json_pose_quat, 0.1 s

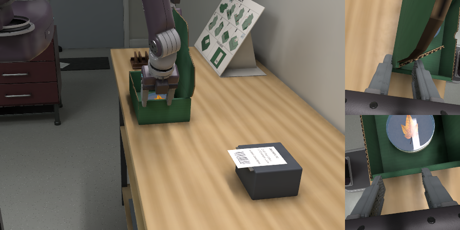R 428 -118 84, 0 46 -89, 100 2 0, 61. L 509 118 168, 2 -50 -86, -100 -2 -1, 34. Base. Camera 245 -1215 571, 19 88 -43, 98 -19 3
{"right": {"position": [0.428, -0.118, 0.084], "rotation": [0.167, -0.682, -0.693, -0.166], "gripper": 0.061}, "left": {"position": [0.509, 0.118, 0.168], "rotation": [0.178, 0.688, -0.677, 0.191], "gripper": 0.034}, "base": [0.000, 0.000, 0.000]}

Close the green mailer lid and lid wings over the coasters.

{"right": {"position": [0.428, -0.116, 0.077], "rotation": [0.164, -0.683, -0.693, -0.162]}, "left": {"position": [0.519, 0.110, 0.167], "rotation": [0.195, 0.684, -0.672, 0.206], "gripper": 0.009}}
